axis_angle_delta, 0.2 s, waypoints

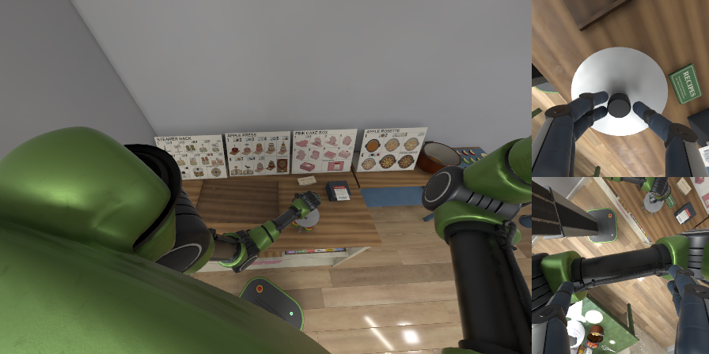R 274 -203 1613, 0 0 -100, 100 0 0, 126, tips 0 -75 146, 12 74 147, -12 74 147. L 564 80 924, 0 -1 -100, 100 0 0, 33, tips 0 26 146, 12 -25 146, -12 -25 146. Base. Head 33 54. Camera 96 40 1819, 49 32 -81, 54 -84 0

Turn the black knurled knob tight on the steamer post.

right position: 0.0 0.0 0.0; rotation: -0.38 -0.88 0.28 0.1
left position: 0.0 0.0 0.0; rotation: 0.00 0.00 1.00 23.5; gripper: 3.5; thumb: 0.0 0.1 0.0; index: 0.0 -0.1 0.0; middle: 0.0 0.0 0.0
base: 0.0 0.0 0.0
